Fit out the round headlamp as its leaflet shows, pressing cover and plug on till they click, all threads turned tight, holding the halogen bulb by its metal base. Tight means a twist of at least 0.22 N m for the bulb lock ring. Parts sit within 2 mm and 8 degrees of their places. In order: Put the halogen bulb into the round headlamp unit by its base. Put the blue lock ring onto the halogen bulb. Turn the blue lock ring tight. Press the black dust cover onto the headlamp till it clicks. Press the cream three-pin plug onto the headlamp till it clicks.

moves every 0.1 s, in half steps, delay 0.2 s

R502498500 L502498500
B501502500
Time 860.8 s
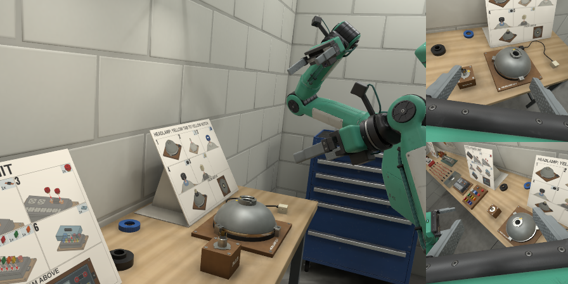C511 R566492534431551449456526586110e594522632 L557541448441550563575506566110e602586358

B502508499
B504517497
B506526496
B508535495
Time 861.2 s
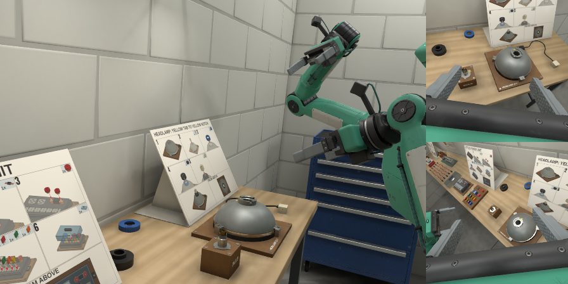C511 R566492533431551449456527586110e593522631 L556541447441550563575507566110e602586357

B509542494
B511548493
B512554493
B514559492
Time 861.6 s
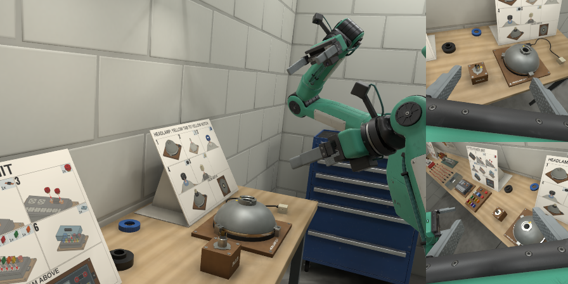C511 R562492515430551450458526587110e591522613 L551541430442550564576506564110e594586339

B515563491
B515565490
B516568490
B516569490
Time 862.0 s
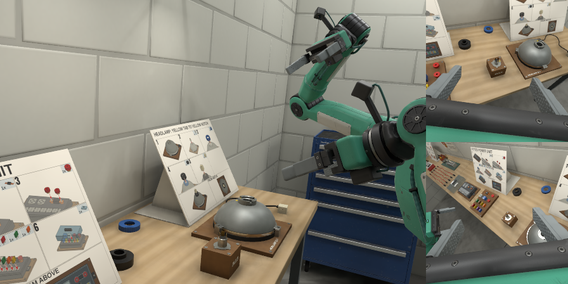C511 R555492491428551452460526588110e588522589 L542541407444550566578506562110e583586314

B516568491
B515566491
B515565491
B514561491
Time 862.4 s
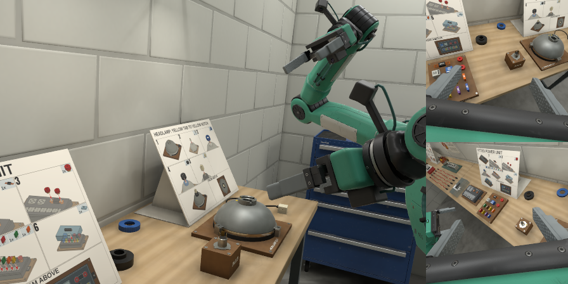C511 R548492465427551454463526589110e583522561 L532541381446550567580506560110e571586287

B513556492
B512550493
B510544494
B509537494
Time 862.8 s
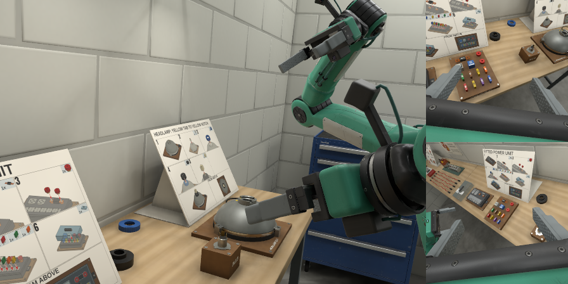C511 R542492445426551456465526590110e580522544 L524541361447550569581506558110e562586270

B507529495
B505521497
B502512499
B501505500
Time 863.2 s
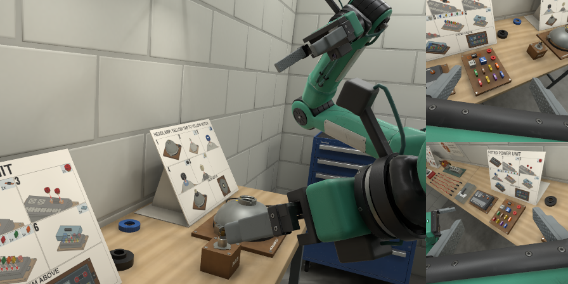C511 R537492432425551457466526590110e577522527 L518542348448550569582506557110e553586254

hold
hold
R502500500
hold
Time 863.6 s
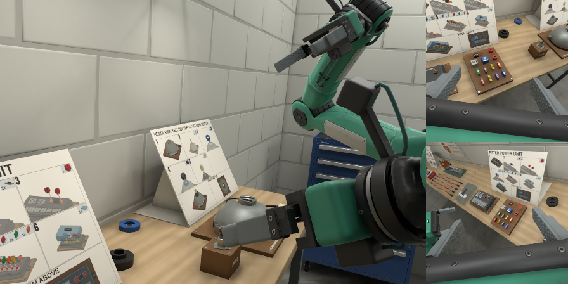C511 R537492431425551457466526590110e576522526 L518541348448550569582506557110e553586252

hold
hold
hold
R486526511502504500460
R467556522504508497460
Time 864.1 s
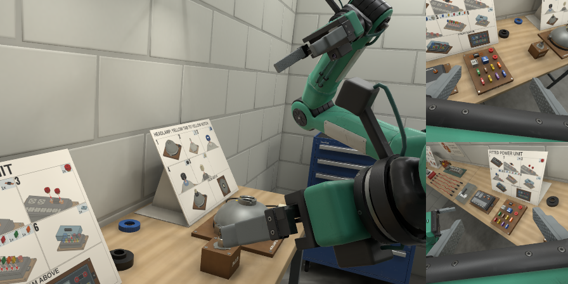C511 R537492431425551457466526590110e576522526 L518541347448550569582506557110e553586252

R453586533507516495460
R450602537513524494472
R452612537515528491500
R458616536514530489500
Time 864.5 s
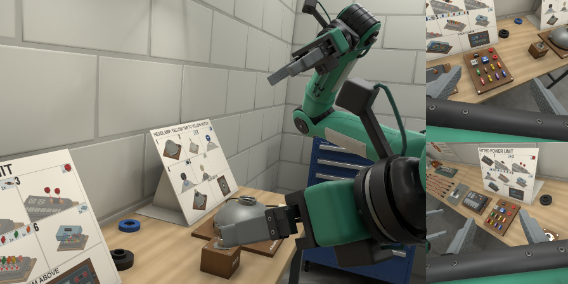C511 R529506436423555466475523594051e579531529 L518541348448550569582506557110e553586252

R465618535514532485500
R471620532514532485500
R479622528511532484500e489534494
R486624525511532484500
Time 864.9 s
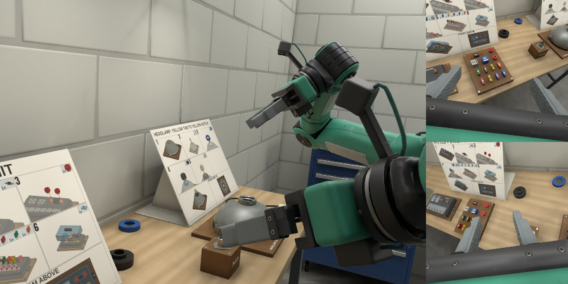C511 R520532444424564490499515599050e579539530 L518541347448550569582506557110e553586252

R494624521509532482500
R501626518507530483500
R510618512505528483500
R517604507503526483500e483538485
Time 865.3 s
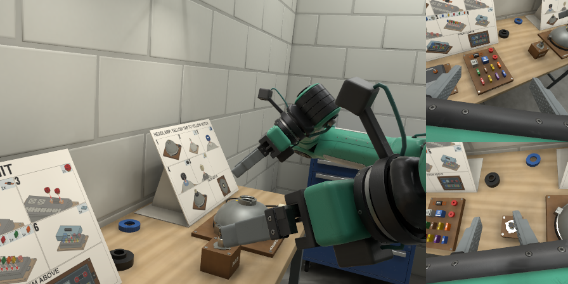C511 R516559450433574512524506597050e576549527 L518541347448550569582506557110e552586252

R519576503502520487500e488514490
R516548501503514491500e488496492
R510522500e493490497
Re498496498
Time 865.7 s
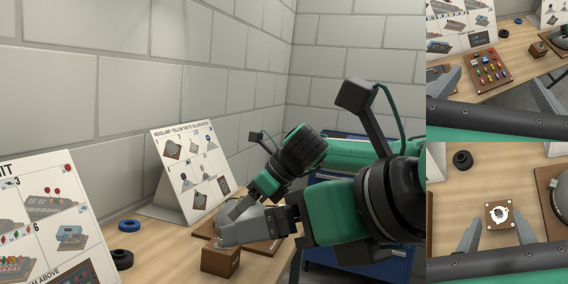C511 R519580451444580524540501592050e573553525 L518541347448550569582506557110e553586252

hold
hold
hold
hold
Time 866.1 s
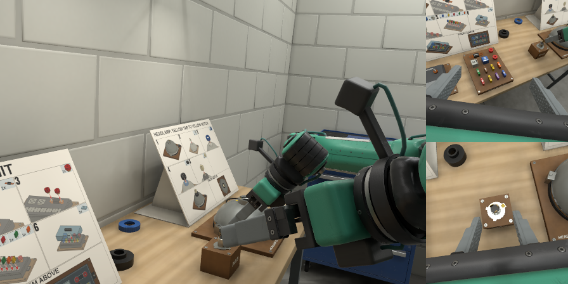C511 R520581451446580525542500591050e572552525 L518541347448550569582506557110e553586252

hold
R504496501
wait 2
R502498500
hold
R494510499
R482530501500502502500
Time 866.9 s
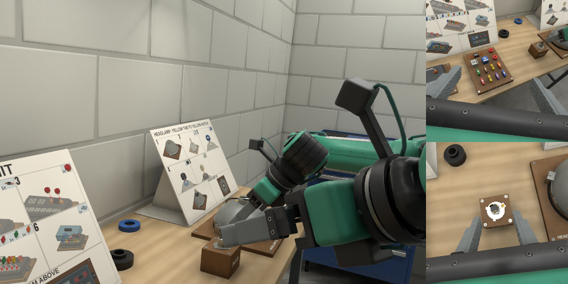C511 R520581451446580525542500591050e573552525 L518541347448550569582506557110e553586252

R474542505
R475546508500502502500
R479538510
R487530508
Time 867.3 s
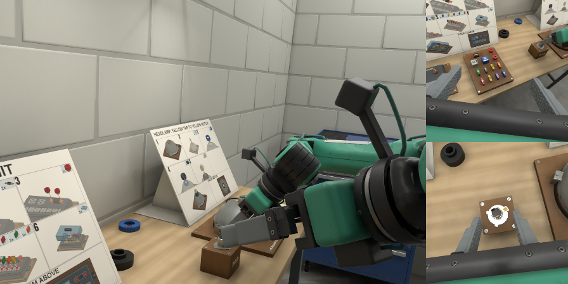C511 R515589452445580526543500590050e573556525 L518541347448550569582506557110e553586252

R493516505
R498506502
hold
hold
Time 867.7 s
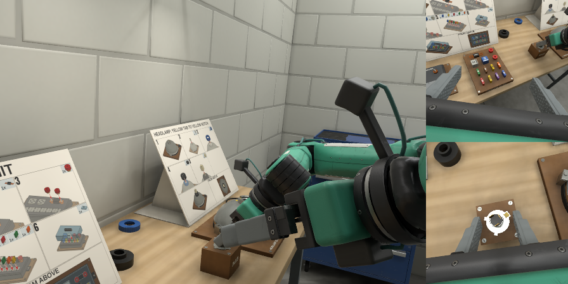C511 R512594454445579526543500590050e574558525 L518541347448550569582506557110e553586252

R502498500500500500468
hold
hold
hold
R502494500
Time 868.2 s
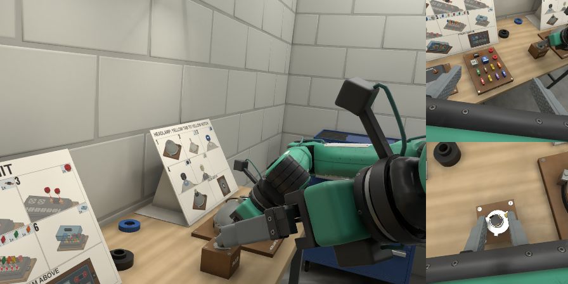C511 R512594453445580526543500590021e574558525 L518541347448550569582506557110e553586252

R502472500
R502446500500500500497
R505424507500498500500e499458508
R509416519500492500500
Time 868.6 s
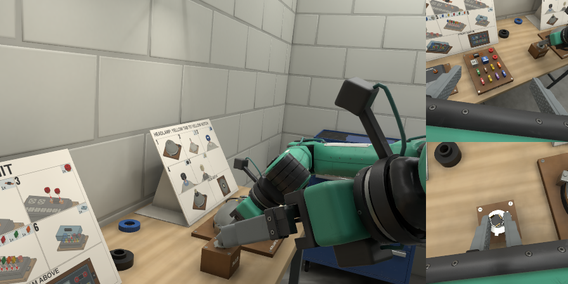C511 R512590453445580526543500590021e573556525 L518541347448550569582506557110e553586252

R518426546500480500500
R529444570498468500500
R536460587498458500500
R538472591500454500500
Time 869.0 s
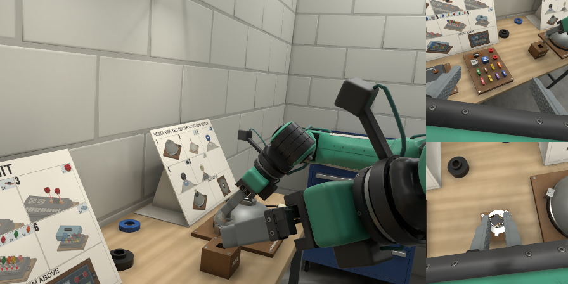C511 R515574460443580520533500594021e587547534 L518541347448550569582506557110e553586252

R538480591500452500500
R536484589500452500500
R538486589500452500500
R540488588500450500500
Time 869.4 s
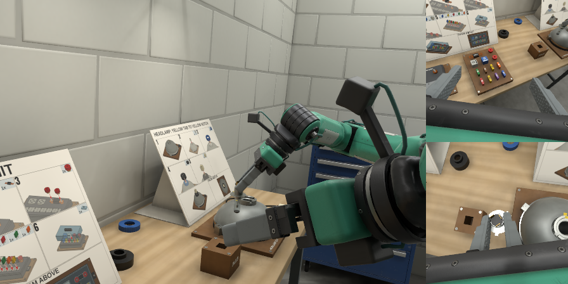C511 R522569477440580502504500600021e616543542 L518541348448550569582506557110e553586252

R542492590500450500500
R542494588500450500500
R539496582500452500500e553494489
R538500575500456500500e533504492
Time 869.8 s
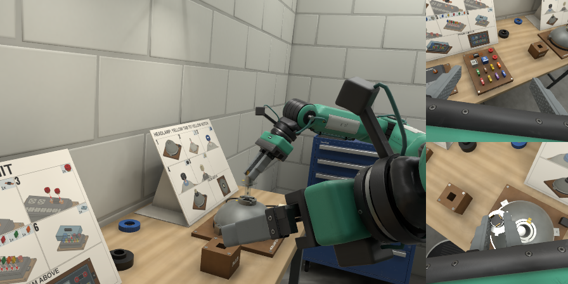C511 R532566499444580478464501593021e651536540 L518541348448550569582506557110e553586252

R528500556500466500500
R520500535502476500500
R511500516502488500500
R505498503
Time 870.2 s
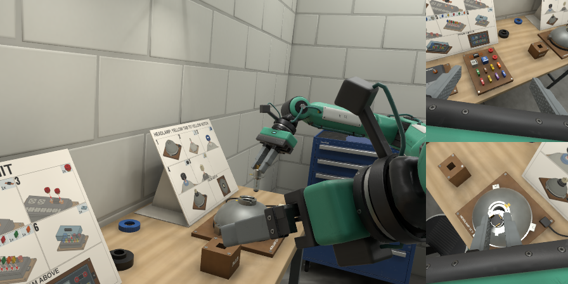C511 R539566513452579463440501580021e656537539 L518541348448550569582506557110e553586252

hold
hold
hold
hold
hold
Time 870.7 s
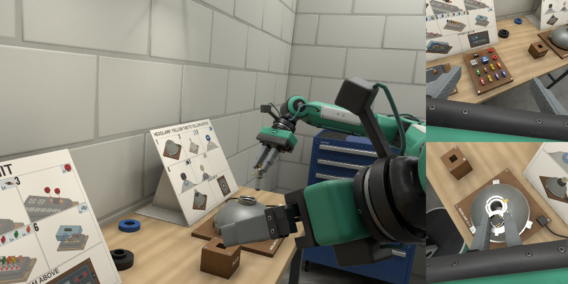C511 R539567515453580462437501578021e656537539 L518541348448550569582506557110e553586252

R501498496
hold
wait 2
R486500480
R471506464
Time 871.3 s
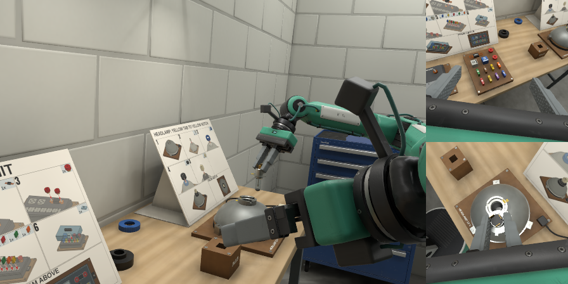C511 R539567514453580462437501578021e656537539 L518541348448550569582506557110e553586252

R464518460
R470530467
R486542480
R499548492
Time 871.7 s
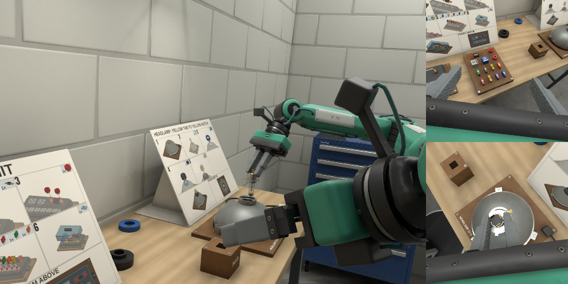C511 R532571507453580462437501578021e649537540 L518541348448550569582506557110e553586252

R504544497
R504534497
R502518498
hold
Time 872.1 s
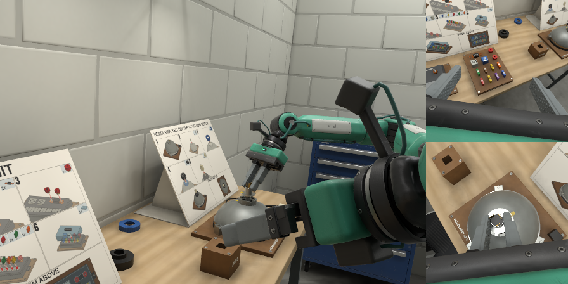C511 R532580506453580462437501578021e649537540 L518541348448550569582506557110e553586252

hold
R502496500
hold
hold
hold
R502496500
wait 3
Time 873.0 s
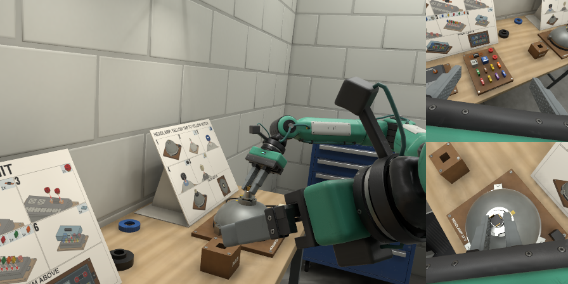C511 R532581507453580462437501578021e649537540 L518541348448550569582506557110e553586252

R502500498500498500500
R502504498
R502506498
R502506498
R502506498
R502506498
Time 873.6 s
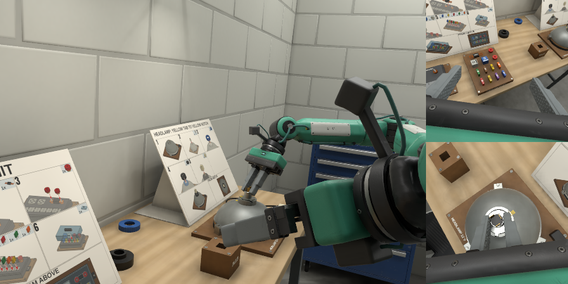C511 R532582507454580461436501577021e648537541 L518541348448550569582506557110e553586252

hold
hold
R502500498500500500540
R502500498500500500540
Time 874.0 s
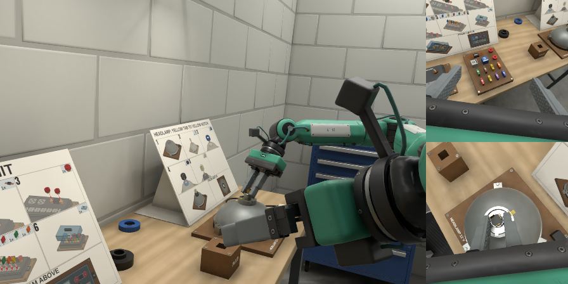C511 R532583507453580461436500577021e648537541 L518541348448550569582506557110e553586252

R502500498500500500540
R502498498500500500538
hold
hold
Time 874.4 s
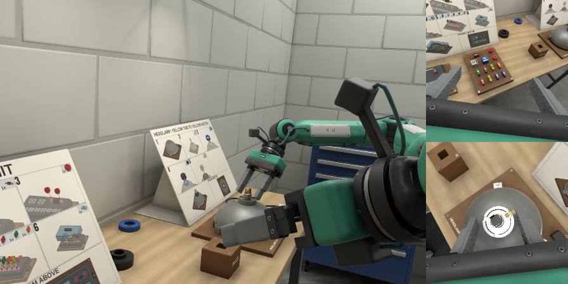C511 R531583507453580461436500577080e648537541 L518541348448550569582506557110e553586252

R509486505
R523462514
R536434510504498499500
R541412493508492499500
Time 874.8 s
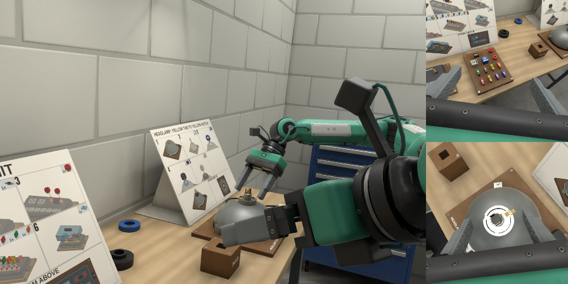C511 R533580508454580461436501577080e651537540 L518541348448550569582506557110e553586252

R512418474514488498500
R457444461518482497500
R412478461521478494500
R393506468523476494500
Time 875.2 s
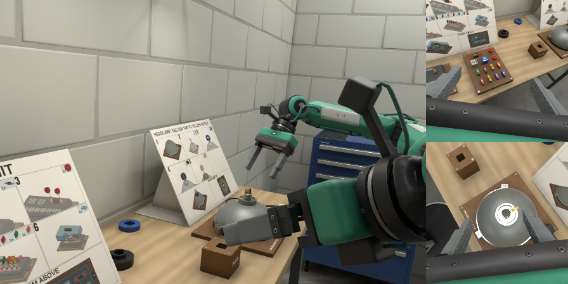C511 R535565504458584465430494571080e645537541 L519541347448550569582507557110e553586252

R392524474523476494500e347524498
R397532478521476494500e357518487
R397534482521474494500e366514477
R396540486523474492500
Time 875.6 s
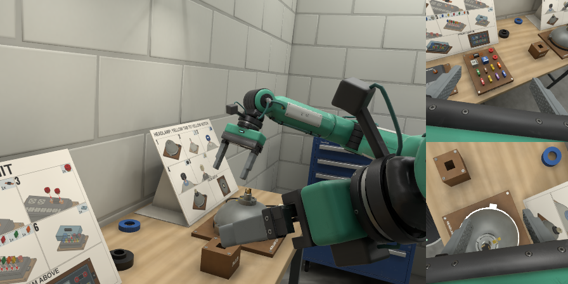C511 R514568499467590472419489558080e620542542 L518541348448550569582506557110e553586252

R397544490523474492500
R397546494521472492500
R398548496521472490500
R400548497521472490500
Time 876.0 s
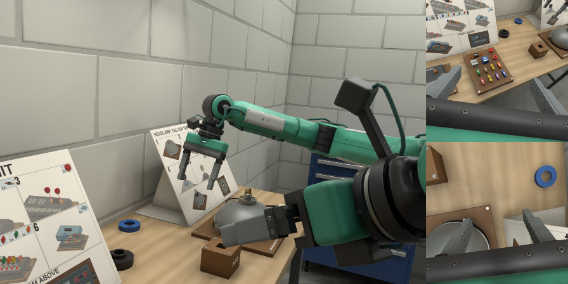C511 R488578497480596482407487536080e585545533 L518541348448550569582506557110e552586252

R401550501518470489500
R401550505518470489500
R408550508516472489500
R416546509514476489500
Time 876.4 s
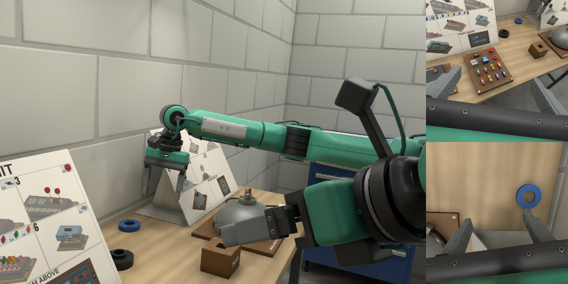C511 R466589497492599491401493513080e561546516 L518541348448550569582506557110e552586252

R435534509513480492500
R457522510509486494500
R479512510506492499500
R493506507502496502500
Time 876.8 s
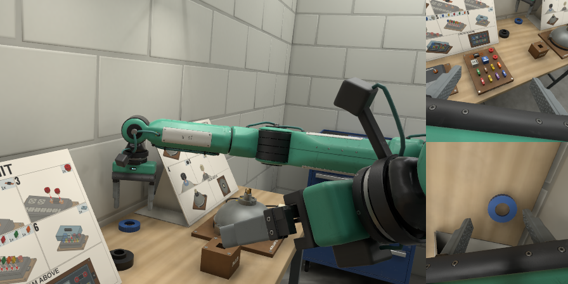C511 R451597498501600499400501498080e543545496 L518541347448550569582506557110e552586252

hold
hold
hold
hold
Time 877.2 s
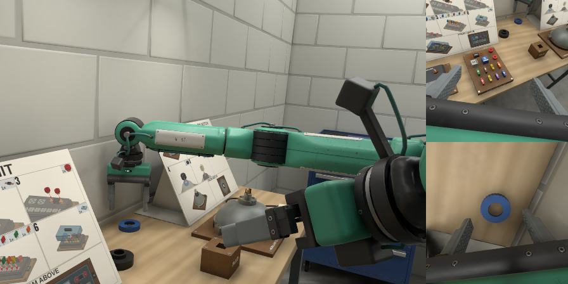C511 R449598499500600500400500496080e542545494 L518541347448550569582506557110e552586252

hold
R506498501
hold
hold
hold
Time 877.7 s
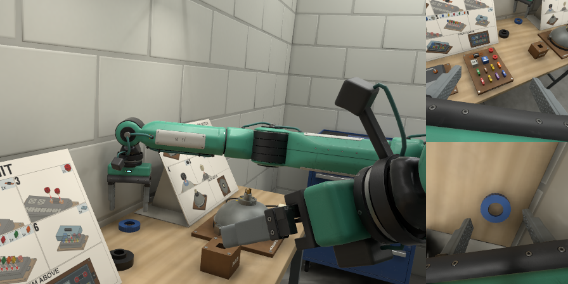C511 R450598499500600500400500496080e543546494 L518541347448550569582506557110e552586252

R504520501
R507542503500502500500
R507550503
R504542501
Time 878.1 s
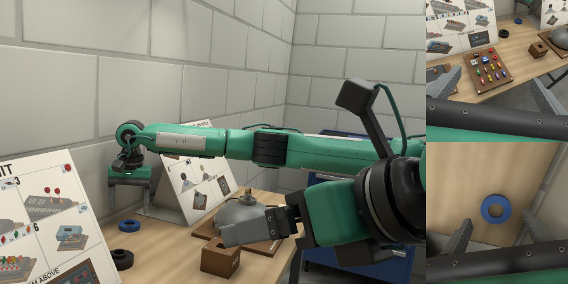C511 R450601500500600500400500496080e543546494 L518541347448550569582506557110e552586252

R504534499
R504524499
R504512499
hold
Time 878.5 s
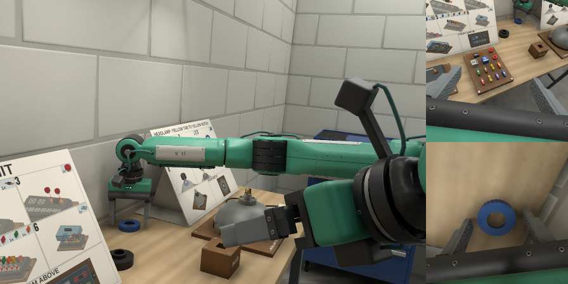C511 R450611500500600500400500497080e543552494 L518541347448550569582506557110e552586252

hold
R504498499500500500473
hold
hold
hold
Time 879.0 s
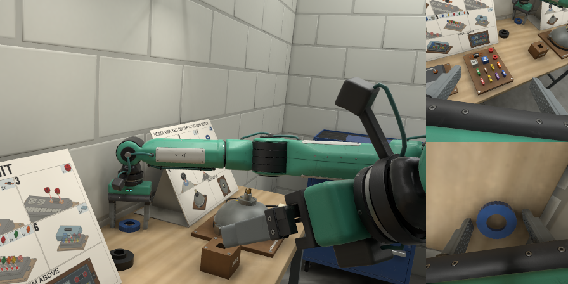C511 R450611500500600500400500497070e543552494 L518541347448550569582506557110e552586252

R511486496500498500500
R527462491500492500493
R548438485500480500504
R574424483500462500500
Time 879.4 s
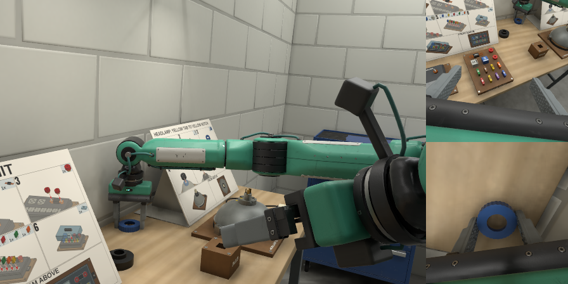C511 R451610499500600500400500496059e546551498 L518541347448550569582506557110e552586252

R591420484500446500500
R598422491498436498500
R603428498497432496500
R607434506497430496500
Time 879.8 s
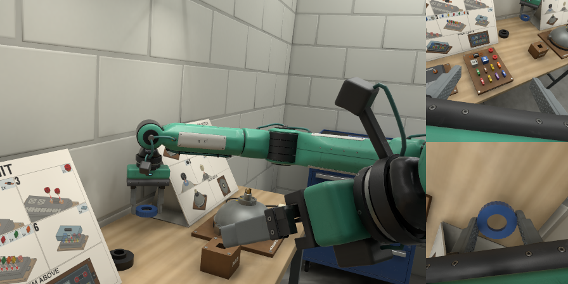C511 R467594496499600501406500465059e560546516 L518541347448550569582506557110e552586252

R610442513500428498500
R611448521500426498500
R614456527498424498500
R617466530497424496500
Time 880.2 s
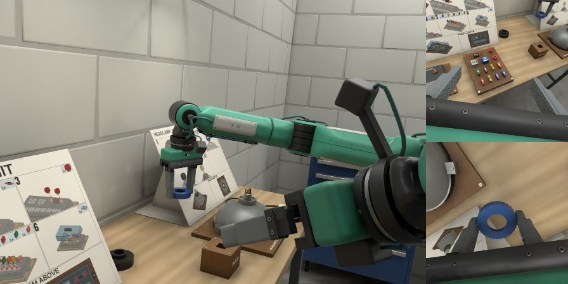C511 R490581497499600501437500423059e578542529 L518541347448550569582506557110e552586252

R613476531500428498500
R605484530500434498500
R585492524500444498500
R560496516500460498500
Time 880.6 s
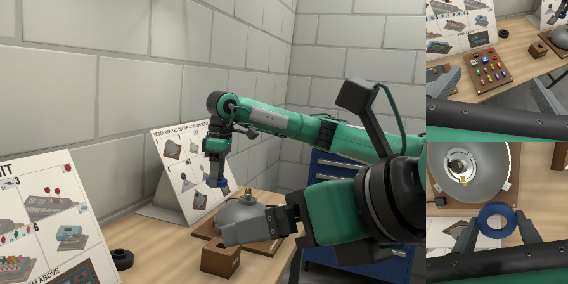C511 R514575503499600501486500401059e600541539 L518541348448550569582506557110e552586252

R534498508500478498500
R515498503500490498500
hold
hold
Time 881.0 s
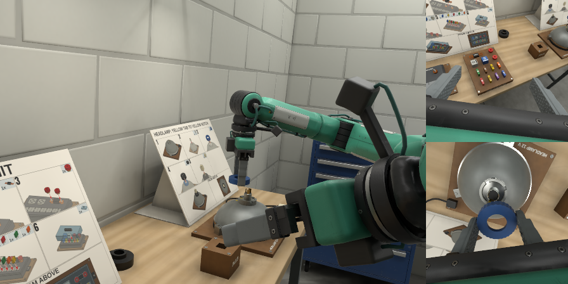C511 R526574506500600500511500401059e608541541 L518541348448550569582506557110e552586252

hold
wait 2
R500498498
hold
hold
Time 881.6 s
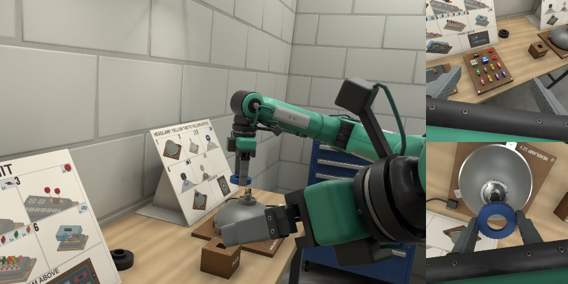C511 R526574506500600500512500401059e608541541 L518541348448550569582506557110e552586252

hold
R525506502e523496506
R543516505e542498509
R540532505e540502507
R521544502
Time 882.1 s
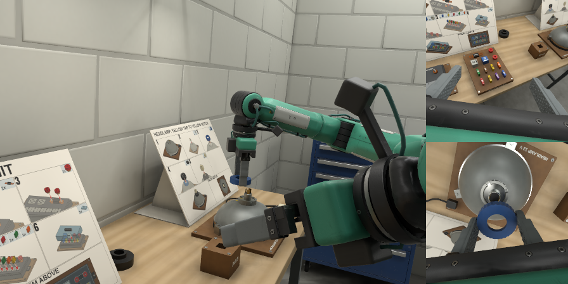C511 R528576507500600501512500401059e613540541 L518541348448550569582506557110e553586252

R506544499
R502536498
R502526500
R504516499500504502500
